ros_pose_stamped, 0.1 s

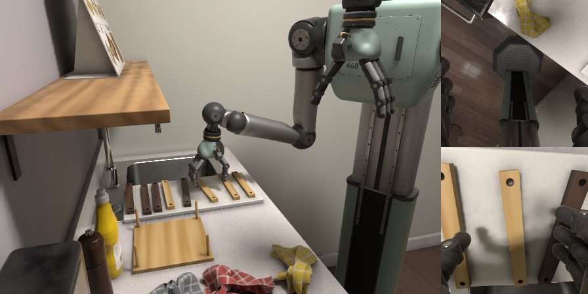R 377 -410 988, 8 -5 -100, 92 -37 9, 90, tips 0 -58 146, 23 50 147, 0 50 147, -23 50 147. L 406 63 1327, 0 0 -100, 0 -100 0, 126, tips 0 76 145, 23 -74 147, 0 -74 147, -23 -74 147. Base. Camera 1057 343 1465, -66 -67 -33, -71 70 -1
right_pose: {position: {x: 0.3771, y: -0.4101, z: 0.9881}, orientation: {x: 0.828, y: 0.558, z: 0.019, w: 0.043}}
right_gripper: {position: 0.0897}
right_thumb: {thumb_x: 0.0000, thumb_y: -0.0576, thumb_z: 0.1457}
right_index: {index_x: 0.0230, index_y: 0.0498, index_z: 0.1468}
right_middle: {middle_x: 0.0000, middle_y: 0.0498, middle_z: 0.1468}
right_ring: {ring_x: -0.0230, ring_y: 0.0498, ring_z: 0.1468}
left_pose: {position: {x: 0.4057, y: 0.0632, z: 1.3269}, orientation: {x: -1.000, y: 0.000, z: 0.001, w: 0.001}}
left_gripper: {position: 0.1261}
left_thumb: {thumb_x: 0.0000, thumb_y: 0.0758, thumb_z: 0.1449}
left_index: {index_x: 0.0230, index_y: -0.0741, index_z: 0.1465}
left_middle: {middle_x: 0.0000, middle_y: -0.0741, middle_z: 0.1465}
left_ring: {ring_x: -0.0230, ring_y: -0.0741, ring_z: 0.1465}
base: {forward: 0.0000, left: 0.0000, turn_left: 0.000}

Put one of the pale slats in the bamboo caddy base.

right_pose: {position: {x: 0.3780, y: -0.4104, z: 0.9852}, orientation: {x: 0.829, y: 0.558, z: 0.017, w: 0.035}}
right_gripper: {position: 0.0728}
right_thumb: {thumb_x: 0.0000, thumb_y: -0.0496, thumb_z: 0.1447}
right_index: {index_x: 0.0230, index_y: 0.0388, index_z: 0.1468}
right_middle: {middle_x: 0.0000, middle_y: 0.0388, middle_z: 0.1468}
right_ring: {ring_x: -0.0230, ring_y: 0.0388, ring_z: 0.1468}
left_pose: {position: {x: 0.4058, y: 0.0631, z: 1.3270}, orientation: {x: -1.000, y: 0.000, z: 0.001, w: 0.001}}
base: {forward: -0.0001, left: 0.0002, turn_left: 0.000}
